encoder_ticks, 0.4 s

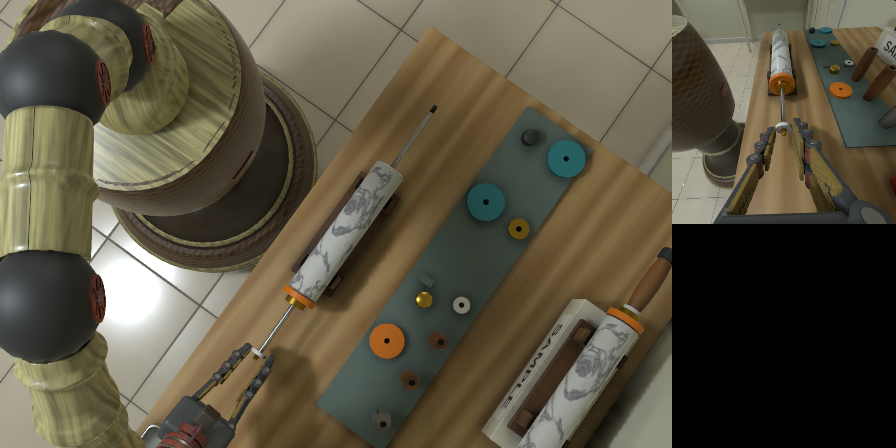R joints 51 27 39 80 30 77 22, 409 -255 69, 3 75 -66, 100 -3 0, 26. Torso joints 243. Base. Camera 467 -99 1352, -6 7 -100, 83 56 -1
2632,2359,2488,2960,2394,2919,2293,26,243,0,0,2048

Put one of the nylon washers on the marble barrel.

2590,2302,2519,3029,2432,2872,2288,21,243,0,0,2048
